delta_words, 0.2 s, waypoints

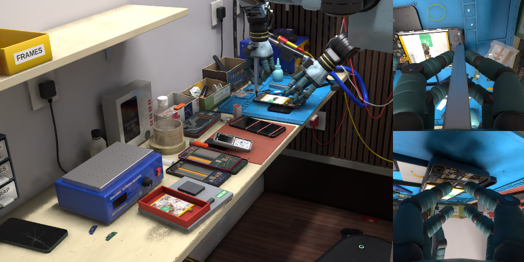R 277 601 1543, -71 70 6, -8 0 -100, 14, tips 19 -15 131, 19 15 131, -19 15 131, -19 -14 131. L 182 569 1621, 1 100 -2, -80 2 60, 7, tips 19 13 131, 19 -10 131, -19 -5 130, -19 5 130. Base. Camera 645, -2 42 91, 100 5 0

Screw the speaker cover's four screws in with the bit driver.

R down 7 away 1 tipaway 0 open 4t501499501i500503501m500500500r500500500 L right 4 down 6 near 10 cw 38 close 7t500485494i499526485m500520488r500479488 B500500500
